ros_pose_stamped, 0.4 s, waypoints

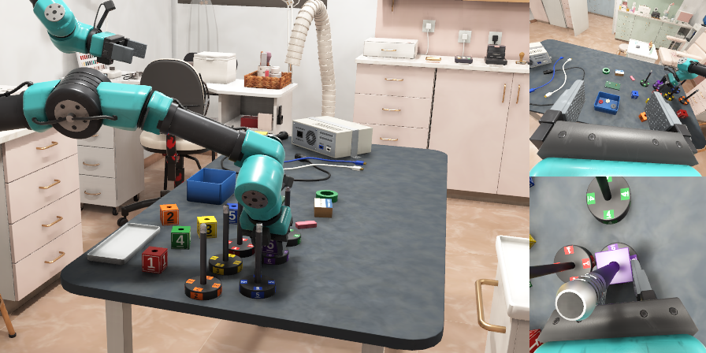R 790 -509 41, 29 44 -85, 83 -56 -1, 40. L 574 18 383, 88 -41 -22, -43 -90 -2, 94. Camera 393 -1702 563, 29 91 -29, 96 -29 3
right_pose: {position: {x: 0.7897, y: -0.5093, z: 0.0411}, orientation: {x: -0.850, y: -0.450, z: -0.241, w: 0.131}}
right_gripper: {position: 0.0396}
left_pose: {position: {x: 0.5738, y: 0.0182, z: 0.3828}, orientation: {x: 0.760, y: -0.178, z: 0.612, w: 0.130}}
left_gripper: {position: 0.0940}

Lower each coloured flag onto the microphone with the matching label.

right_pose: {position: {x: 0.7895, y: -0.5091, z: 0.0408}, orientation: {x: -0.851, y: -0.452, z: -0.236, w: 0.129}}
right_gripper: {position: 0.0616}
